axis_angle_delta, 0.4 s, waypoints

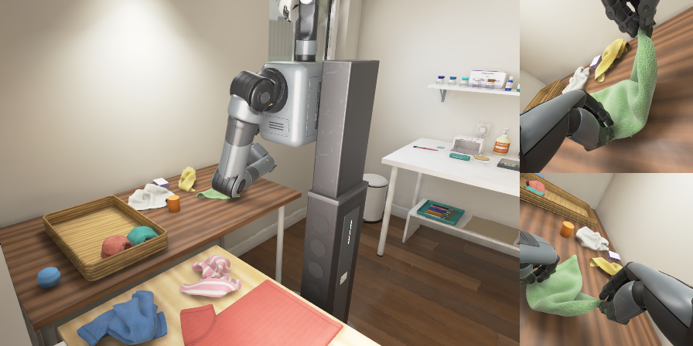R 505 -122 879, 0 1 -100, 69 72 1, 1, tips 16 41 122, 24 58 124, 6 60 124, -13 53 121. L 399 -15 780, 0 0 -100, -87 -50 0, 1, tips 17 -41 122, 25 -58 124, 6 -59 125, -13 -53 121. Base. Camera -560 910 1378, 61 -70 -36, -75 -66 2

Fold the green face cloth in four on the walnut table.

right position: 0.1 -0.2 0.9; rotation: -0.04 0.04 -1.00 5.3; gripper: 0.0; thumb: 0.3 1.2 -0.5; index: -0.1 -0.8 -0.3; middle: 0.0 -0.5 -0.2; ring: 0.0 0.0 0.0
left position: 0.9 1.0 3.2; rotation: 0.01 0.01 -1.00 4.3; gripper: 0.0; thumb: 0.2 -1.5 -0.6; index: -0.1 1.0 -0.3; middle: 0.0 0.6 -0.3; ring: 0.0 0.0 0.0
base: 0.0 0.0 0.0
